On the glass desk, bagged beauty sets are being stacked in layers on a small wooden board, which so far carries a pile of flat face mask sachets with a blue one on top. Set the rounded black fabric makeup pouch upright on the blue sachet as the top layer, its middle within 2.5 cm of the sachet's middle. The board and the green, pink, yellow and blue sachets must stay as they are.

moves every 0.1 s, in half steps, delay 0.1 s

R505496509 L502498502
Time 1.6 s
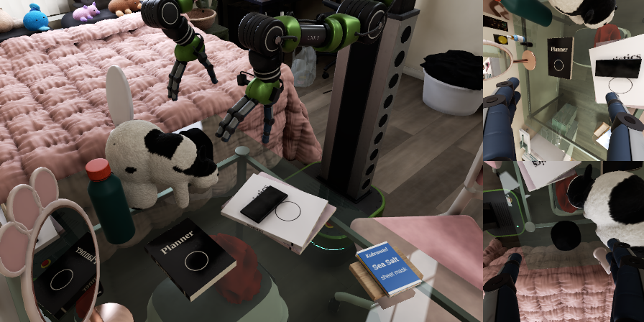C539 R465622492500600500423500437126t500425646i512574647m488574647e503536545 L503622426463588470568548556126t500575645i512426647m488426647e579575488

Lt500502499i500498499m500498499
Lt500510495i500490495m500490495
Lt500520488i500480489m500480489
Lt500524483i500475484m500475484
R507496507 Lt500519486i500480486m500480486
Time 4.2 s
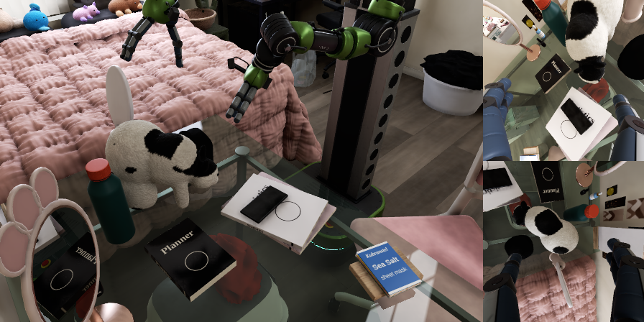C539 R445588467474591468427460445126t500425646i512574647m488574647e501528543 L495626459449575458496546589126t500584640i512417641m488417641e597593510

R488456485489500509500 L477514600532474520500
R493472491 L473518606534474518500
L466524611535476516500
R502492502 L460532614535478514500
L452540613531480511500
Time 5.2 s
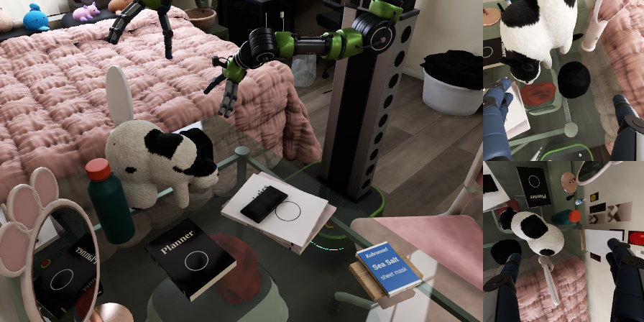C539 R442580462469587462429453448126t500425646i512574647m488574647e501525542 L477641502445580474460502592126t500584640i512417641m488417641e599595522

L456564519502498502500
L473542505
L488522501
hold
L502500500
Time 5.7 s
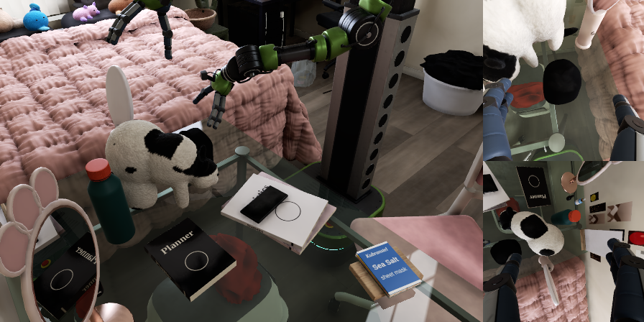C539 R441580462469587462429453448126t500425646i512574647m488574647e501525542 L468654507445580475458500591126t500584640i512417641m488417641e590591521

hold
hold
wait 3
L502496502
hold
hold
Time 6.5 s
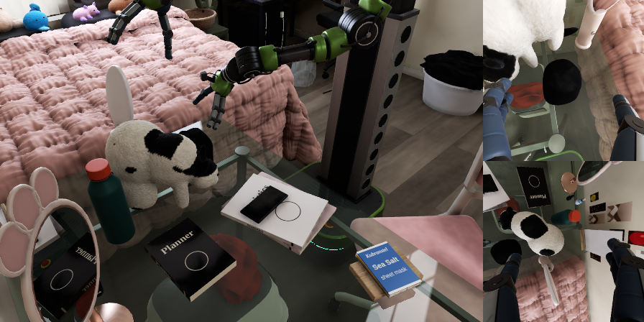C539 R441580462469587462429453448126t500425646i512574647m488574647e501525542 L468654506445580475459500591126t500584640i512417641m488417641e589591521

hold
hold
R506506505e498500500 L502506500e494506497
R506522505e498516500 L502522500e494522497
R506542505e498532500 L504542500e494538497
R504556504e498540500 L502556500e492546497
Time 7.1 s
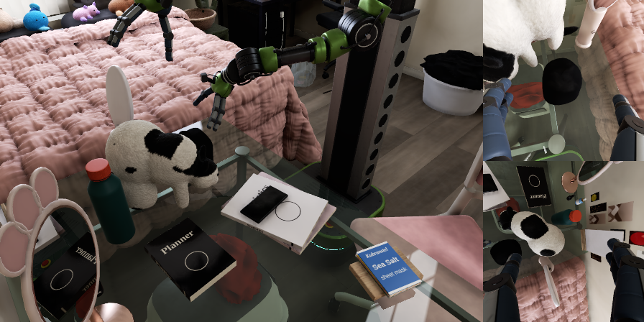C539 R442582463469587462429452448126t500425646i512574647m488574647e501526542 L468656507445580475459500591126t500584640i512417641m488417641e589592521

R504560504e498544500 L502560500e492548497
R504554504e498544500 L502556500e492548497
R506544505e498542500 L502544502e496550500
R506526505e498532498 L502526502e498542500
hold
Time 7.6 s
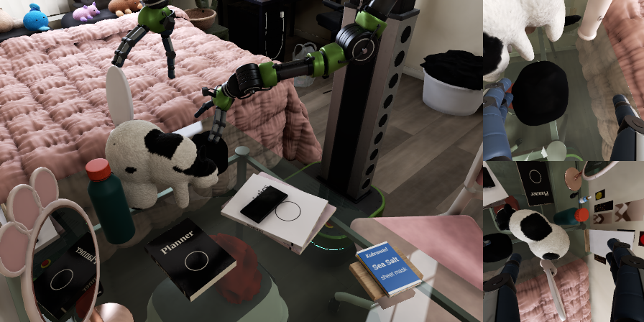C539 R441594462469587462429453448126t500425646i512574647m488574647e501537542 L468668506445580475459500591126t500584640i512417641m488417641e589603521

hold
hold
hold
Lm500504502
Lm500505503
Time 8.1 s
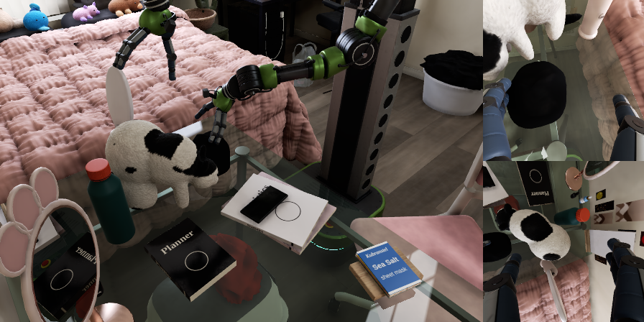C539 R442595462469587462429452448126t500425646i512574647m488574647e501540542 L468668506445580475458500591126t500584640i512417641m488414639e590606521

L506500499500500500500
L519500494500498500500m500506504
L536502488500494500500m500506503
L554502480500490500500m500504502
L563502475500488500500m500500499
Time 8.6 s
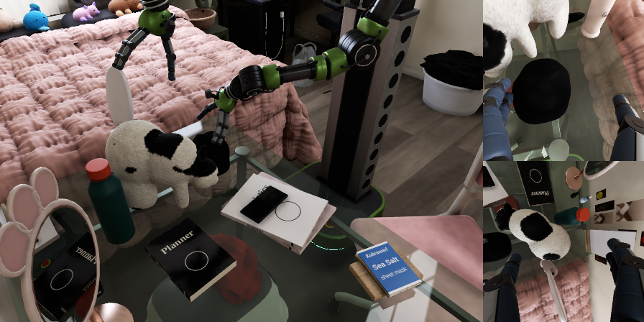C539 R441595462469587462429453448126t500425646i512574647m488574647e501540542 L472669505446580474457500590126t500584640i512417641m488419643e592607522

L559500474500490500500m500498499
L546500481500492500500m500497499
Lm500498499
hold
L504500500
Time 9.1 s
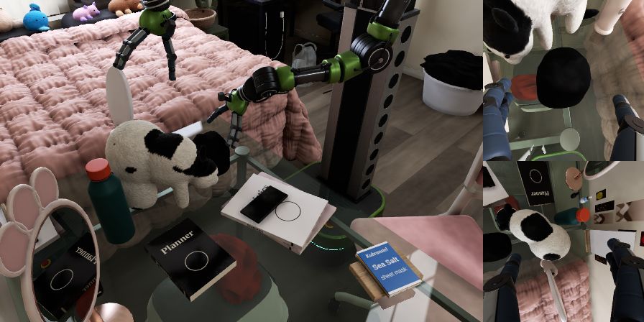C539 R442595462469587462429453448126t500425646i512574647m488574647e501540542 L481669501447580471451500587126t500584640i512417641m488417642e602611523

hold
hold
L494508497t500497502i500501501m500501501
L487522493t500495503i500504503m500504503
L473540485t500495503
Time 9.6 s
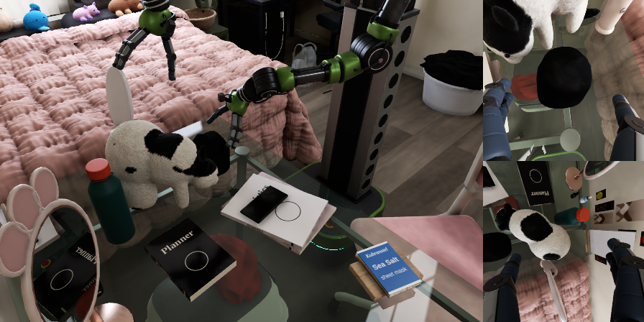C539 R442595462469587462429453448126t500425646i512574647m488574647e501540542 L481670501447580471451500587126t500583641i512417641m488418642e602611523

L466552480t500495503i500505503m500505503
L464552480t500495503i500506503m500506503
L468546482t500495502i500506503m500506503
L475536487t500495501i500505502m500505502
L483526492t500495500i500504501m500505501
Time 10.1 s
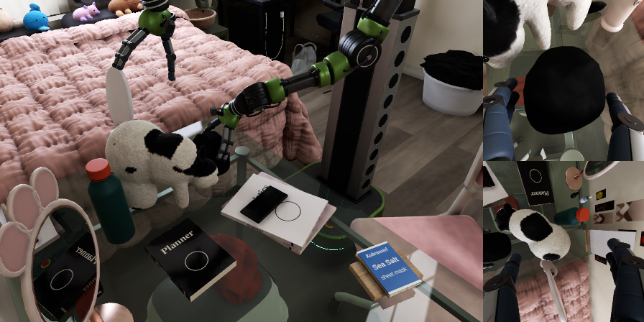C539 R441595462469587462429453448126t500425646i512574647m488574647e501540542 L474680497448580471451500587126t500575645i512425646m488425646e592607519

L490514495t500495500i500505500m500506500
Lt500495500i500505500m500505500
L500500500t500494500i500505500m500505500
Lt500495500i500505500m500505500
Lt500495500i500505500m500505500
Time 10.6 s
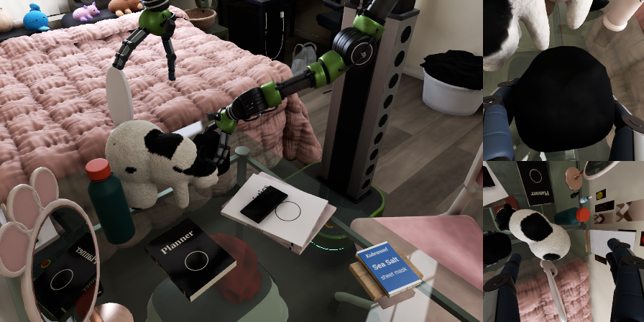C539 R441595462469587462429453448126t500425646i512574647m488574647e501540542 L472683496447580471451500587117t500567645i512432647m488433647e587605518

Lt500495500i500505500m500504500
Lt500495500i500505500m500504500
Lt500498500i500505500m500505500
Lt500501500i500505500m500499500
Lt500501500i500505500m500499500
Lt500496501i500501501m500503501
Lt500489501i500505501m500508501
Lt500483502i500509502m500513502
Lt500482501i500512501m500513501
Li500513501m500514501
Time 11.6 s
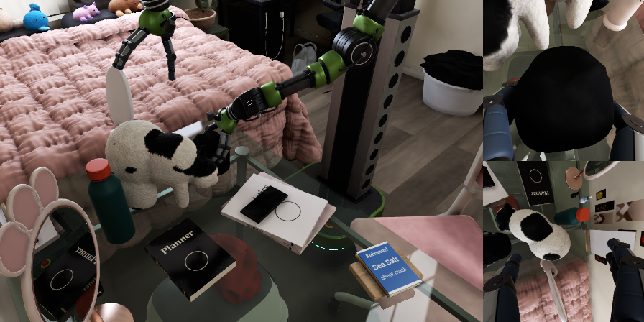C539 R441595462469587462429453448126t500425646i512574647m488574647e501540542 L472683496447580471451500587103t500560646i512441647m488439647e587605518

hold
L504490502
L508474505
L517452512
L532430520t500485501i500513500m500515501
L560422525500498500500
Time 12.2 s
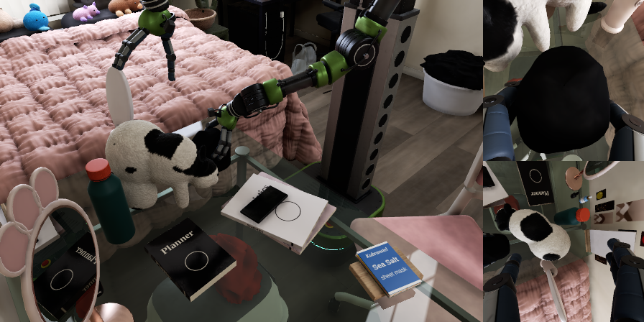C539 R441595462469587462429453448126t500425646i512574647m488574647e501540542 L473679497448580471451500587095t500556646i512445647m488442647e590606519

L586426527
L605440513500494500500t500485501
L612454486500490500500
L610468453500486500500
L602482429500482500500t500485499i500512500m500513500
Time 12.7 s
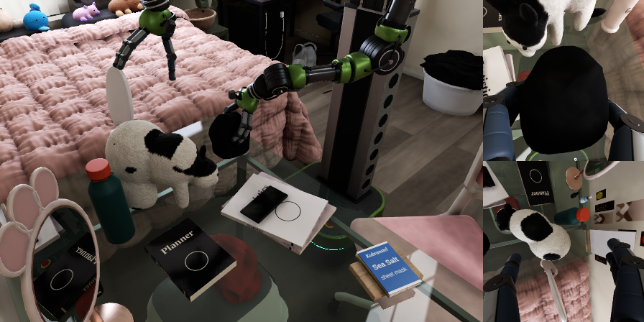C539 R442595463469587462429453448126t500425646i512574647m488574647e501540542 L492666498449580469448500585090t500553646i512447647m488445647e611613524

R504498504 L594490414500480500500
L588496407500478500500
L587498403500478500500
L585498403498476500500
L583498402498476500500
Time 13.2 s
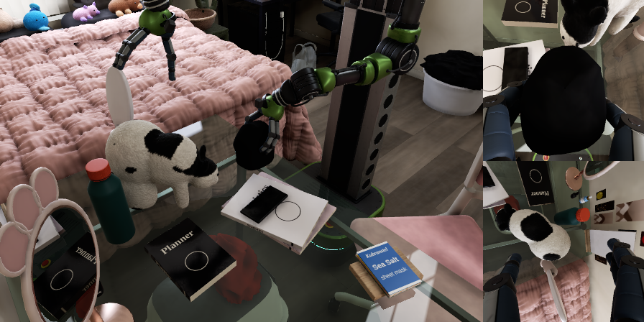C539 R442595462469587462429453448126t500425646i512574647m488574647e501540542 L511664479454580462436499577085t500550645i512449647m488447647e624615527

L583498400498476500500t500485500i500514500m500516500
L583498400498478500500
L585498401500478500500
L585498403500478500500t500485499
L583498400498476500500
